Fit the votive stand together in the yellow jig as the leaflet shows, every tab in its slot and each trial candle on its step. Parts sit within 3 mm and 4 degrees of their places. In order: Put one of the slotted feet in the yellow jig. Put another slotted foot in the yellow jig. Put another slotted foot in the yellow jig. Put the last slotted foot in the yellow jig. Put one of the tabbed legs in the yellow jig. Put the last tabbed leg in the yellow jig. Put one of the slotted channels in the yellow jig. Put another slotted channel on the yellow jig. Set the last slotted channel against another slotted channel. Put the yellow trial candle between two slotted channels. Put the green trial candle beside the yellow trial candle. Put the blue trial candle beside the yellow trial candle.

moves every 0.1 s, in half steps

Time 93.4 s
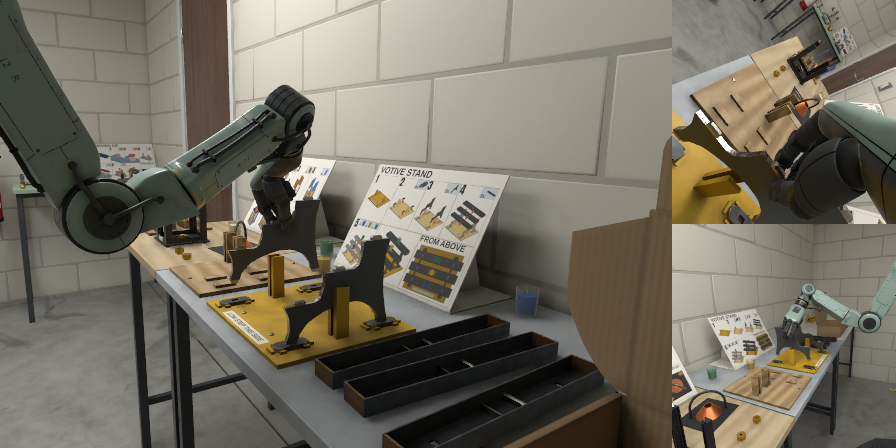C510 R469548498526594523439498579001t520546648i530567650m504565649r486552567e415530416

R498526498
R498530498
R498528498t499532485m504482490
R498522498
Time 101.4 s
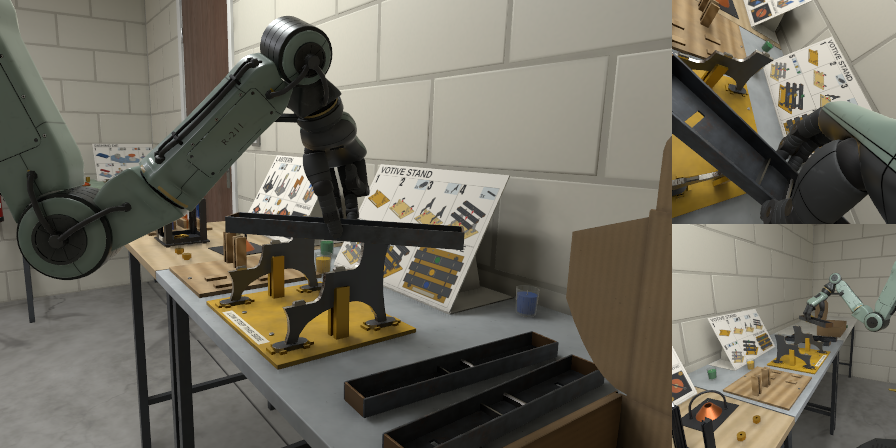C510 R495535434520598496526499597044t520525649i531588650m509589650r487551567e416533395

R412504507500534500500
R412506513500534500500
R413504519500534500500
R418504526500532500500
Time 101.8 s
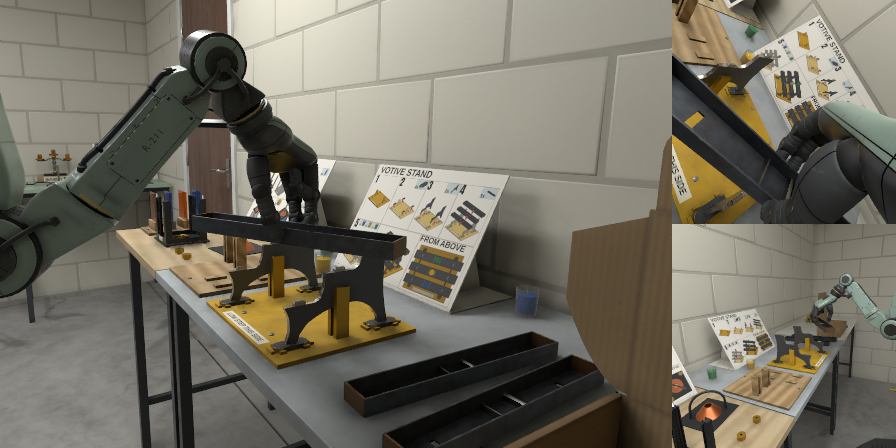C510 R476537436518598490551499586044t520525649i531588650m509589650r487551567e393538394

R429506535500530500500
R453506548500528500500
R472504559502524502500
R489514569502524502500
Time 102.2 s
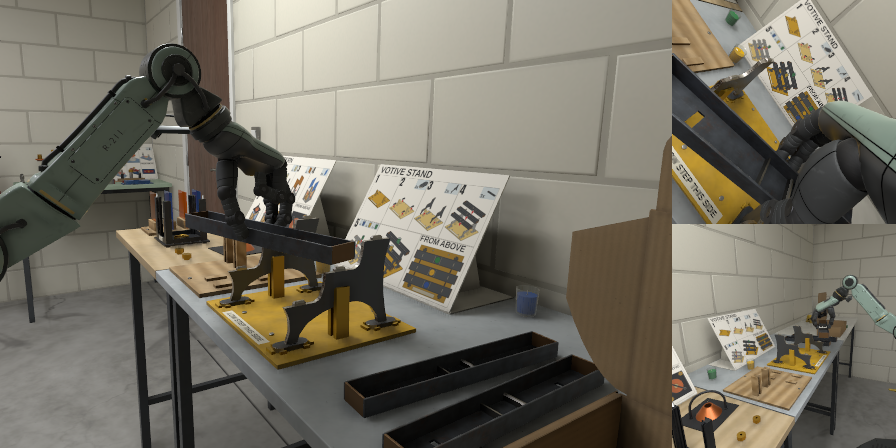C510 R464539446516598487569499573044t520525649i531588650m509589650r487551567e385539392

R504532577500528500500
R509552568500528500500
R506568545502526500500
R501564520502518500500
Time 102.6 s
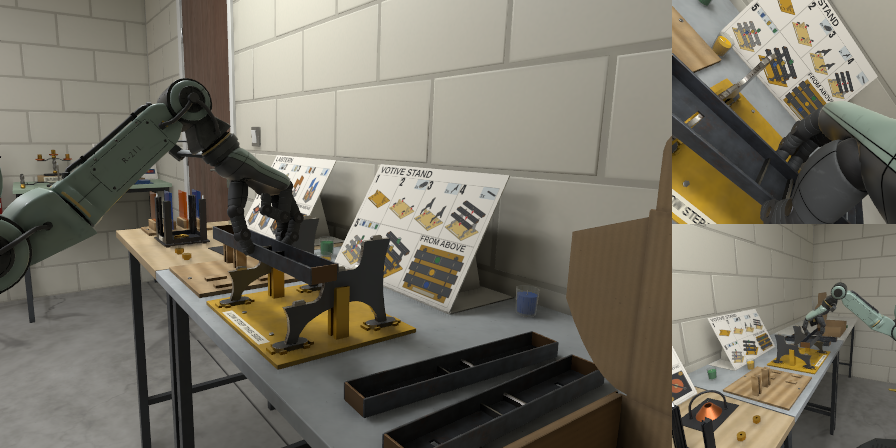C510 R466551460512598483583500556044t520525649i531588650m509589650r487551567e386538395

R499544504
R500522498502500498500
hold
hold
